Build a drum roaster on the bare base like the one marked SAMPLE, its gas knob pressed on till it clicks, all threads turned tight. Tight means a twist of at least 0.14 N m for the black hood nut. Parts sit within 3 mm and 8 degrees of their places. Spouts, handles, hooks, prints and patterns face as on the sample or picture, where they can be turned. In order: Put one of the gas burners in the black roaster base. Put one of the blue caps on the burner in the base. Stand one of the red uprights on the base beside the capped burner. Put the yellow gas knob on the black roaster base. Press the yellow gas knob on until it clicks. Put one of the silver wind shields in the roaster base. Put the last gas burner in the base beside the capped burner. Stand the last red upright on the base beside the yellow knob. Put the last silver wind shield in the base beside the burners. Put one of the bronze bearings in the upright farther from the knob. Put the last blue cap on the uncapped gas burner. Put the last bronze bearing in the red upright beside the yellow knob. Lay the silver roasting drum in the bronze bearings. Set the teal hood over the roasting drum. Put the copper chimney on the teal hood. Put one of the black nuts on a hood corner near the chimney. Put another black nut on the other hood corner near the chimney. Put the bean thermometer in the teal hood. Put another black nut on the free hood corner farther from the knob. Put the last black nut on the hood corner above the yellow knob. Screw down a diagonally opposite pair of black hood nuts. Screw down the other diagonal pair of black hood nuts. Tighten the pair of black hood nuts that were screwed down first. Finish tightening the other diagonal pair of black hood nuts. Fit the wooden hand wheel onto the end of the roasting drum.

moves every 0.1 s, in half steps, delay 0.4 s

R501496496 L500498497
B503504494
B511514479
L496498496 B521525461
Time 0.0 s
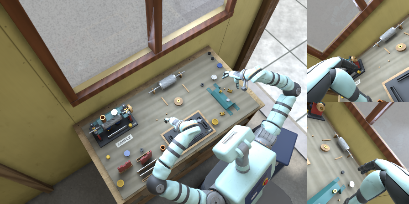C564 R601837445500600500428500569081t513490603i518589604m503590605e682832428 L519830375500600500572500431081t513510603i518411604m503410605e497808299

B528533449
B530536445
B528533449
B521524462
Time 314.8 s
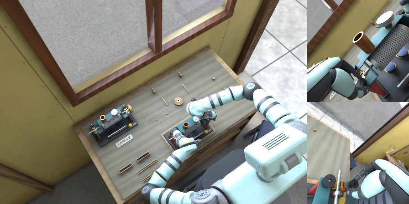C564 R570863399500600500600500501011t513522605i513554606m505537562e613795408 L525863370500600500550500413011t513478604i513445605m505463562e490823291

R501498498500528500500m500500497 L501496498500528500500t501494499i501506498
R501496498499552502500m500500497 L503496499498552499500t500494499m500500497
R503496499499580502500 L503498499498580499500t500493499i501506499m500500497
R503498499500602500500m500500497 L502498497498604499500t500492498i501508498
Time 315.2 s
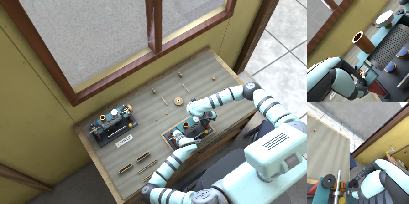C564 R571864399500600500600500499009t513523605i513553605m505537561e613796408 L525863370500600500549500413011t512478604i513447605m505463562e489822291

R501498498500610500500 L502498497498612499500t500491498i501509498m500500497
R501496498499610502500 L502498497499610497500t500490497i502511496e465396540
R503496499499602502500m500500498 L501496498499604497500i502512496m500500497
R503498499499594502500 L497496501500594500500
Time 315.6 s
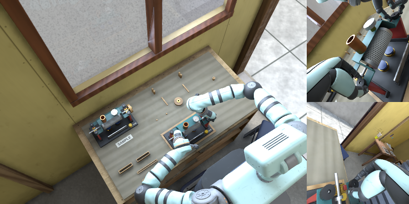C564 R570864399500600500592500461009t512524604i513552605m505537557e615795409 L525864370499600499512499401009t513477604i513448605m505463559e482813289

R503498499499596502500 L497496501500596500500m500500498e514506539
R503496499500604500500t503512497m500501498 L500496500499606497500t498491498i501511497m500499498
R501498498500612500500 L501496498498614496500
R500498500501614503500 L501496498498616499500
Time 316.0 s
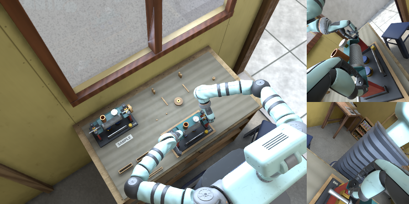C564 R570864399500600500535500406008t512524604i513552605m505537555e627796412 L525864369499600499435499424008t513476604i513448605m506463556e474793295

R502498501501612503500t505512497 L503496499500614500500
R504498500502608501500 L503496499500612500500e554492585
R504498498500604500500e551500488 L500496500497608501500i502513496
R503498495499600502500e548546470 L500496500499604502500
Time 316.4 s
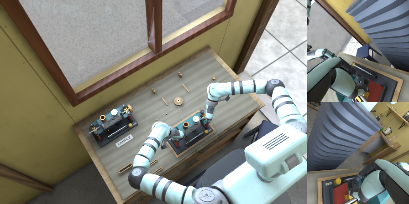C564 R570864399501600500458501409009t511524604i513552605m505538553e646798413 L525864369499600500400499491008t514475604i513447605m506462553e479795306

R503498495501600503500 L502496501499602502500
R501498498502606501500 L501496498499608502500
R501498498502610501500 L501496498499612502500
R501496498504594500500 L500496500501594503500
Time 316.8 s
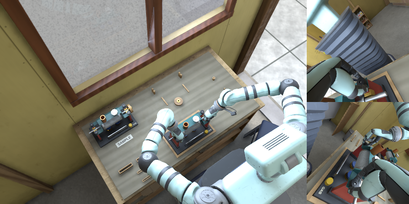C564 R570864399501600500405501470008t513525604i513553606m505538553e660796411 L525864369500600500427500568008t514475604i513447606m506462553e490794323

R501496498504570500500 L501496498501570503500
R499498497504538500500 L501496498499538502500
R499498497503514499500 L500496500499514502500
R501496498 Lt497491497
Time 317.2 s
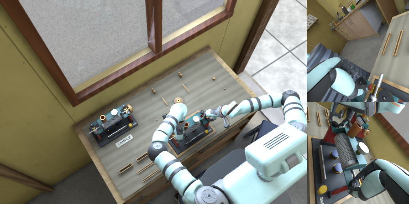C564 R570864399500600498412501547008t513525604i513553606m505538553e664813402 L525863369501600500498500600008t513475604i513447606m506462553e499793332

hold
L501496498
hold
R499496497
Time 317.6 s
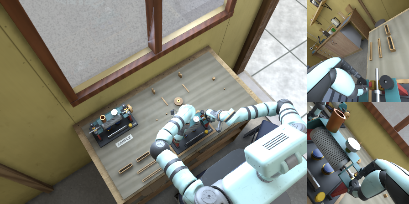C564 R570864399499600500432500574008t514525604i513553605m505538553e660822397 L525863369500600500530500595009t513476604i513447606m506462553e501793334

hold
R499496497
Lt500492498
hold
hold
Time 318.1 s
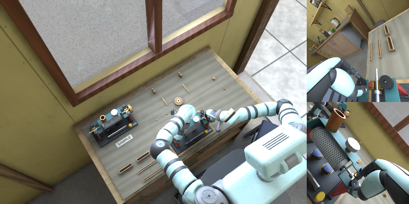C564 R570863399500600500432500574008t514525604i513553605m505538553e660822397 L525863369499600500531500595009t512476604i513447606m506462553e501793334

R499496497500502500500t501506499i501493498 L501496498501502498500t499495499i501507498
Rt500501500i500499500 L501496498501504498500t500499500i500501500
R499494497500482500500t500499500i500501500 L501496498500494500500t500501500i500499500
R499490497501456498500t501499500i500502500 L501494498500480500500t500502500i500499500
R500486496500426500500t501498500i500502500 L501494498500466500500t500502500i500498500
R502484497500404500500t500498500i500503500 L501496498500456500500t500503500i500498500
R501484498500396500500t500496500i500504500 L501496498502452501500i500496500
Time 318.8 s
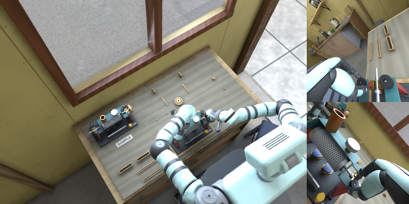C564 R570863399500600500433500574010t513524605i513553606m505538553e660822396 L525863369500600500532500595009t512476604i513446606m506462553e501794334

R501482498498396499500t500498500m500499501 L499496497502452501500i500497499
R500480500498396499500m500499505e471430537 L498496496500452500500
R499480502499396502500t499500500m500498506 L498496496501452498500m500501504
R497480498499394502500m500499506 L500494496501452498500m500502506
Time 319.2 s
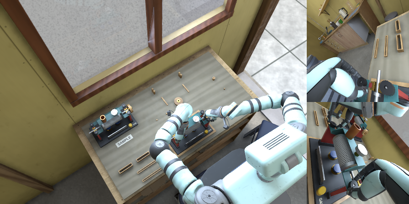C564 R570862399501600500405500531013t514522605i513556606m505538553e665809404 L525863369500600500509500600013t512478604i513444606m506462553e500793333

R499480495497394501500m500500505 L502494497500452500500t501501500m500502506
R499480495498394499500m500500504 L499496497500452500500m500500505
R500480496498392499500m500500502 L499496497501450498500m500500504
R500482496498392499500m500500502 L500496496501450498500m500500502
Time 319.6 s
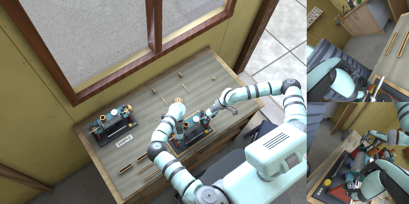C564 R571859399501600501411501454016t514520605i513559606m505537556e660794412 L525863370499600500472500596016t512480604i513441605m506462553e496793331

R500482496501394498500 L499496495500452500500m500500502
R500482496501394498500 L499494497500452500500
R501482498501394498500 L501494498501452498500
R501482498503394499500 L501496498501452498500
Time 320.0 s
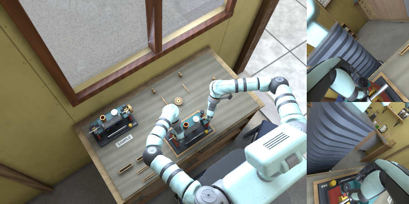C564 R570855399499600500471500404016t513520605i513559606m505536561e644794414 L525862370499600500438500579016t513481604i513440605m506464560e492793326

R501482498503394499500 L502496497500452500500e477498468
R501484498501394498500 L502494497500452500500
R501484498501396498500e456466492 L501496498502454501500
R503486499503416499500e467458497 L501496498503462499500
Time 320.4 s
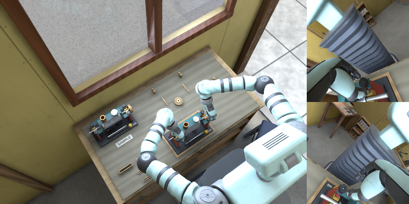C564 R570852399499600499548500413016t513520605i513559606m505536563e626791413 L525862370500600500414500551016t513481604i513440605m506464562e486794319

R503488499503440499500e480470498 L501496498501474498500
R503492499501468498500 L503496499500486500500
L503496499500496500500
hold
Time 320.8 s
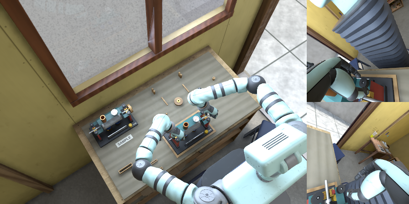C564 R570849399499600499596501474016t513520605i513559606m505536563e615785412 L525861369499600500401499516016t513481604i513440605m506464562e481794311

L503498499
hold
hold
hold
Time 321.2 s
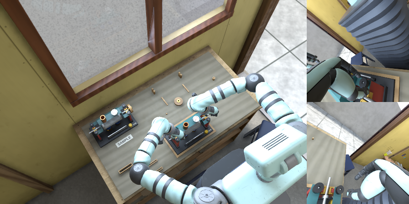C564 R570847399500600500600500502016t513520605i513559606m505536563e613781411 L525861369500600500400500503016t513481604i513440605m506464562e479794308

R504498498
L501498498
hold
hold
hold
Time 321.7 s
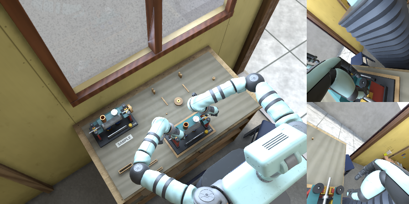C564 R570848399500600500600500501016t513520605i513559606m505536563e613781411 L525861369500600500400500504016t513481604i513440605m506464562e479794308

Lt500503501i500496501m499500504
Lt500512502i502486502m499498518
Lt500522501i504478501m498476537
Lt500526498i504476498m499456538
Lt500520497i505483497m501453525
Li504491497m502464508
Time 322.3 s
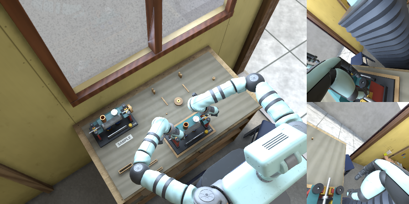C564 R571848399500600500600500501016t513520605i513559606m505536563e613781411 L525861369500600500400500504018t513482605i513438606m505464564e479794308

Li503496499m502482501
hold
Lm500497500
Rt500498500i500503500m500500502
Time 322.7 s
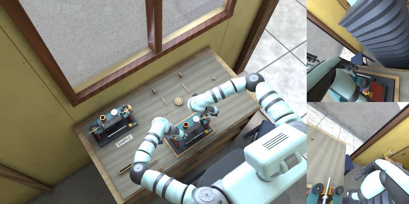C564 R571848399500600500600500501016t513520605i513559606m505536563e613781411 L525861369500600500400500504077t513508604i517413605m504423605e479794308

Rt500490501i501512501m499502514
Rt500479501i503521501m498515532
Rt500474499i505525499m499543540
Rt500478497i505519497m501547530
Ri505510497m502538512
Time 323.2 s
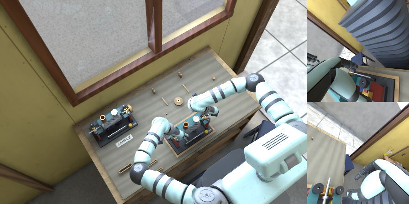C564 R571848399500600500600500501016t513519605i513560606m505536563e613781411 L525861369500600500400500504081t512510603i520411604m505411605e479794308

Ri503504499m502521501
hold
hold
R501500498t500510501i500495500m500494499 Lt500491501i500508501m500505500
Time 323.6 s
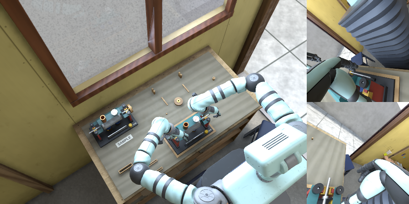C564 R571848399500600500600500501069t513495605i517585606m504569605e613781411 L525861369500600500400500504081t512511603i520411604m505410605e479794308

R501504498t500516502i500488501m500489500 Lt500485501i500514501m500511500
R501506498t500516501i500487500m500489499 L503498499t500485501i500514501m500512500
R501508498499500502500t500513500i500489500m500488500 Lt500488500i500512500m500512500
R503508499t500511500i500489500m500488500 L503500499t500488500i500512500m500512500
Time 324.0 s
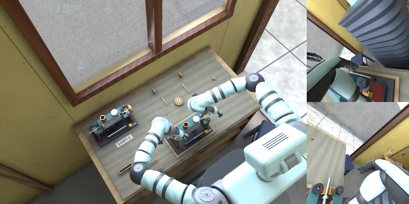C564 R571848399500600500600500501081t513489603i520588605m506589606e613781411 L525861369500600500400500504081t512511603i520411604m505410605e479794308

R503508499t500513500i500487500m500488500 Lt500486500i500511500m500512500
R501510498t500507500i500488500m500488500 L501496498t500488500i500512500m500512500
R501510498t500504500i500495500m500490500 L501494498t500496500i500505500m500511500
R501508498t500503500i500495500m500495500 Lt500497500i500505500m500505500
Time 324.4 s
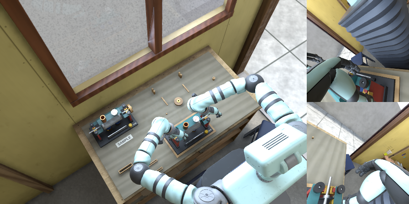C564 R570850399500600500600500501058t513506605i520575605m506577605e613783411 L525861369500600500400500504059t513495604i520426605m505422605e479794308

R501508498t500503500m500496500 Lt500501500i500501500m500501500
R503508499t500499500i500499500m500499500 Lt500496499i500503499m500501499
R504508498t500504499i500497499m500496499 Lt500499500i500501500m500502500
R502506497t500502500i500499500m500499500 Lt500498500i500501500m500502500
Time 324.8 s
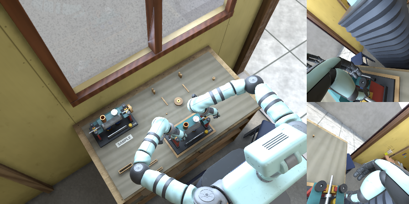C564 R570852399500600500600500501034t513516605i520562605m506563605e613785411 L525861369500600500400500504032t513483605i520439605m505437605e479794308

Rt500504500i500498500m500499500 Lt500495500i500503500m500503500
R503498499t500501500i500501500m500501500 Lt500499500i500501500m500501500
R503500499m500501500 Li500499500
R503504499t500499500i500501500 Lt500502500
